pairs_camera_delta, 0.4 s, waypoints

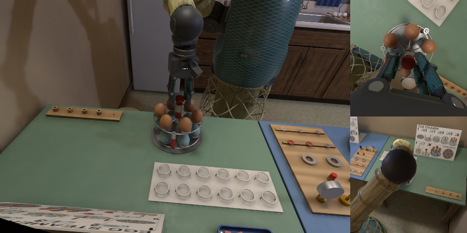R 15 -65 673, -7 78 62, -97 8 -21, 40. Base. Camera 541, 6 -78 -62

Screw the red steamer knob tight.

position x=+0 y=+0 z=+0 rotation rx=+0.9 ry=-6.8 rz=-5.8 | base forward=+0 left=+0 turn_left=+0.0
